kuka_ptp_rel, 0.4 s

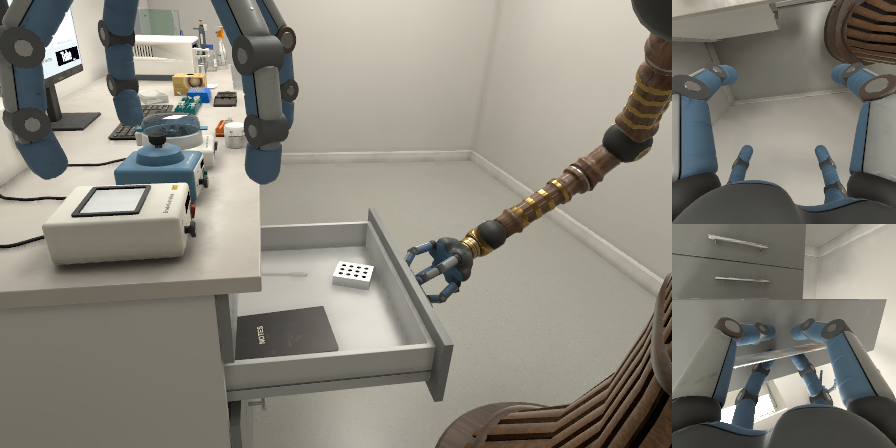R joints 87 47 -144 94 -16 27 -6, 452 -54 34, 35 91 -23, -60 40 69, 41, tips 0 -30 179, 28 -1 178, -1 31 179, -28 -1 178. L joints -11 105 77 123 -109 -92 -32, 380 594 553, 0 1 -100, -13 -99 -1, 168, tips 0 95 179, 93 0 179, 0 -93 179, -93 0 179. Torso joints 322. Camera 94 798 640, 51 -73 -45, -81 -58 3

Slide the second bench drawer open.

R: PTP_REL {A1 0.14, A2 0.16, A3 -0.07, A4 0.03, A5 0.03, A6 0.17, A7 -0.02}
R: GRIP(51.6)
R: SET_index({index_x 1.8, index_y 0.4, index_z 0.7})
R: SET_middle({middle_x 0.1, middle_y 0.0, middle_z -0.4})
R: SET_ring({ring_x -2.8, ring_y 1.3, ring_z 0.8})
L: PTP_REL {A1 -13.23, A2 -2.29, A3 0.40, A4 6.98, A5 2.06, A6 1.02, A7 -1.42}
L: GRIP(142.6)
L: SET_thumb({thumb_x 0.0, thumb_y -9.0, thumb_z 0.1})
L: SET_index({index_x -13.6, index_y 0.0, index_z -0.1})
L: SET_middle({middle_x 0.0, middle_y 13.6, middle_z -0.1})
L: SET_ring({ring_x 13.6, ring_y 0.0, ring_z -0.1})
